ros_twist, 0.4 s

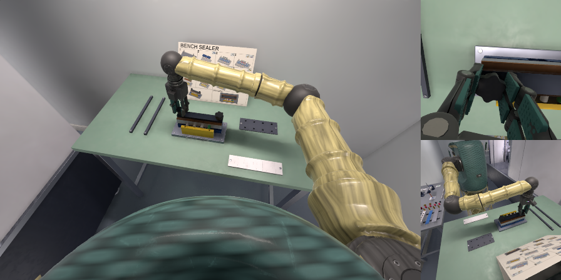R 736 106 120, 0 2 -100, -46 -89 -1, 36. Base. Head -3 54. Camera 123 -5 697, 59 -3 -81, -5 -100 0

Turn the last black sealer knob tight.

twist: {linear: {x: 0.002, y: 0.000, z: 0.000}, angular: {x: 0.00, y: -0.01, z: -0.97}}
gripper: {position: 0.028}
cmd_vel: {linear: {x: 0.000, y: 0.000}, angular: {z: 0.000}}
head: {pan: 0.00, tilt: 0.00}
